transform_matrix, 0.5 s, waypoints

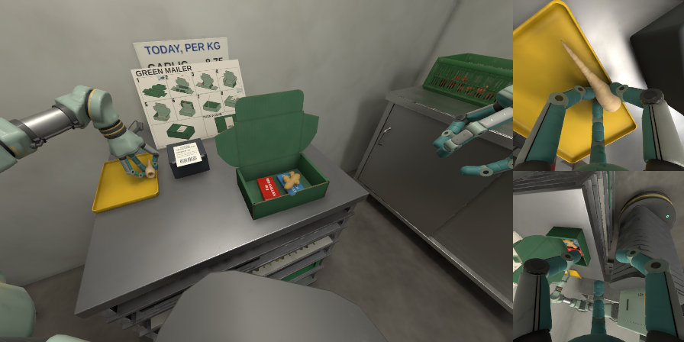R 464 -287 1090, 0 50 -87, -100 0 0, 60, tips 0 -38 147, 33 19 147, -33 19 147. L 513 483 874, 10 -15 -98, 56 -81 18, 23, tips 0 27 146, 11 -8 145, -15 -10 145. Base. Head 11 41. Camera 107 17 1302, 73 15 -66, 20 -98 0
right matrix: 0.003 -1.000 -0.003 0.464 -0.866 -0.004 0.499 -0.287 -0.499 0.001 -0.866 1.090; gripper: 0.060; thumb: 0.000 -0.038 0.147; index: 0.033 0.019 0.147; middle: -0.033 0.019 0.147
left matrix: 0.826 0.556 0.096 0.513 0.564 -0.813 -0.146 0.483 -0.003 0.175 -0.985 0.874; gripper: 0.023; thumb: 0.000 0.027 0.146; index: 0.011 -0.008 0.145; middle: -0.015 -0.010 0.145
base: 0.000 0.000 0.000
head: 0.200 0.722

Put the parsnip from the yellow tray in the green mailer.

right matrix: 0.003 -1.000 -0.003 0.463 -0.866 -0.004 0.499 -0.287 -0.499 0.001 -0.866 1.090; index: 0.032 0.020 0.147; middle: -0.033 0.020 0.147
left matrix: 0.826 0.556 0.096 0.513 0.564 -0.813 -0.146 0.483 -0.003 0.175 -0.985 0.940; gripper: 0.008; thumb: 0.000 0.018 0.143; index: 0.011 -0.001 0.143; middle: -0.017 -0.005 0.145
